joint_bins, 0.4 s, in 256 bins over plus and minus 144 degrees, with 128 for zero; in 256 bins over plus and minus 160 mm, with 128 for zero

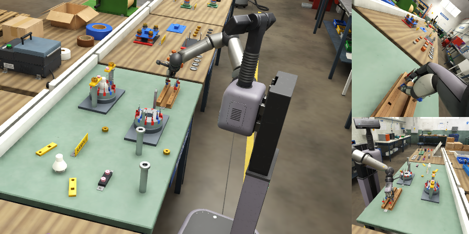R joints 141 45 20 105 -103 -67 135, 522 -332 73, 22 4 -97, 18 -98 0, 5, tips 13 27 105, 13 52 106, 6 37 62, -9 34 55. Torso joints 721. Base. Camera -157 1504 1000, 27 -82 -51, -92 -37 11

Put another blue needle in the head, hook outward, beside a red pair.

128 128 128 128 128 128 128 0 128 133 128 129 123 127 128 128 128 128 128 128 128 128 128 128
